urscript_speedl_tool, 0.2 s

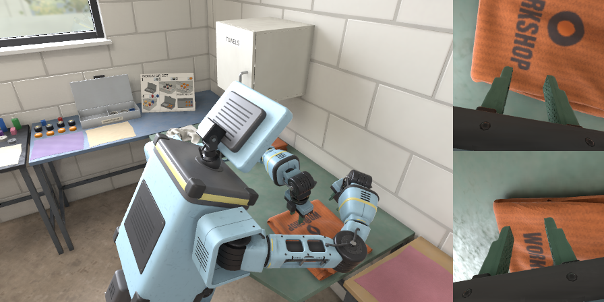R 454 844 942, -10 89 44, 48 43 -77, 40. L 272 840 862, 8 97 22, 49 15 -86, 40. Base. Camera 950, -1 52 85, 100 1 0

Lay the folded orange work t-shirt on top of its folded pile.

speedl(in_tool([0.000, 0.000, 0.000, 0.00, 0.00, 0.00]), a=5) # right
rq_move(163) # right
speedl(in_tool([0.000, 0.000, 0.000, 0.00, 0.00, 0.00]), a=5) # left
rq_move(163) # left
set_base([0.013, 0.150, 0.00])
